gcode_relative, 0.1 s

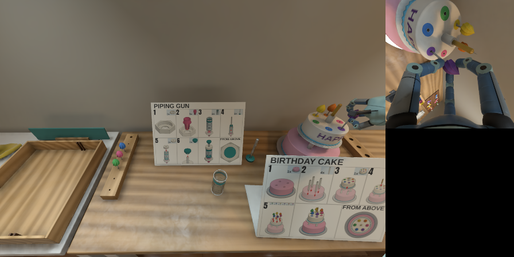R 463 -445 1092, 68 -25 -69, 54 -47 70, 25, tips 0 -21 146, 18 11 146, -17 10 146. Base. Head -6 42. Camera 60 202 1446, 73 -7 -67, -10 -100 0

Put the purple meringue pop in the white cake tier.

G91 G1 X-0.2 Y-0.3 Z-2.8 A0.0 B0.0 C0.0 S9.5
